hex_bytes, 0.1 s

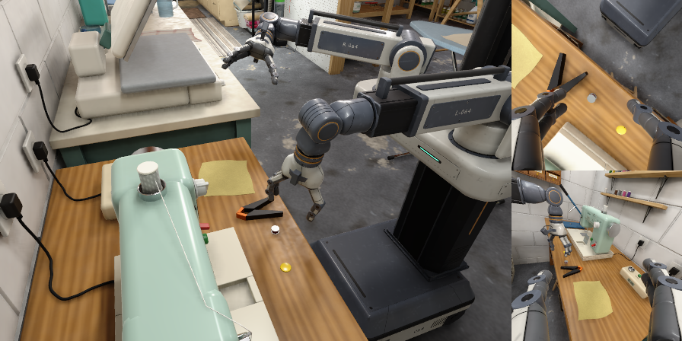R -13 348 939, -23 28 -93, -94 -30 15, 126, tips 0 -75 146, 12 74 147, -12 74 147. L 89 545 594, -14 98 13, 80 19 -56, 87, tips 0 53 145, 12 -51 147, -12 -51 147. Camera 1412, 0 60 80, 100 -1 0

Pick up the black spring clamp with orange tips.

7FD8037FE8008008000008008008008008008008008008008557388587977979654E0800800800800800800800800800
